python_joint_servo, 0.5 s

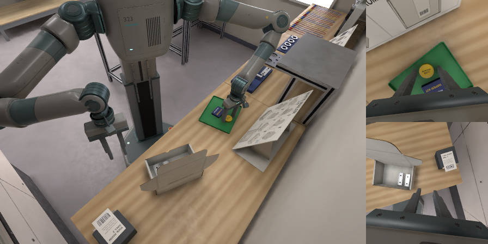R joints 68 52 -69 129 -108 98 -108, 516 -248 271, 17 0 -99, 1 -100 0, 40. L joints 71 69 -119 121 -125 56 -106, 376 393 24, 0 0 -100, 15 -99 0, 69. Torso joints 897. Base. Camera 943 -199 954, -54 28 -79, 40 91 4
right.servo_j([1.192, 0.904, -1.201, 2.247, -1.883, 1.713, -1.890])
right.gripper.move(0.040)
left.servo_j([1.242, 1.196, -2.083, 2.118, -2.184, 0.976, -1.841])
left.gripper.move(0.069)
torso.move(0.897)
base.move(0.000, 0.000, 0.000)

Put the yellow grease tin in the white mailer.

left.servo_j([1.229, 1.188, -2.083, 2.107, -2.195, 0.965, -1.836])
left.gripper.move(0.029)
